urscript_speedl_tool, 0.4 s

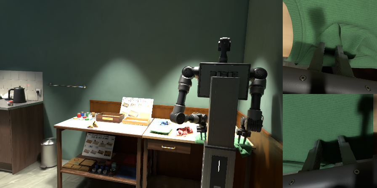R 922 606 1701, -3 99 14, 97 6 -24, 33. L 601 603 1762, 17 98 10, 95 -13 -27, 22. Base. Camera 1423, 0 12 99, 100 -3 0

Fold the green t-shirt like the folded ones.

speedl(in_tool([0.010, -0.001, -0.025, -0.01, 0.03, -0.01]), a=5) # right
rq_move(165) # right
speedl(in_tool([0.009, 0.003, -0.027, -0.02, 0.05, 0.00]), a=5) # left
rq_move(183) # left
set_base([0.000, 0.000, 0.000])
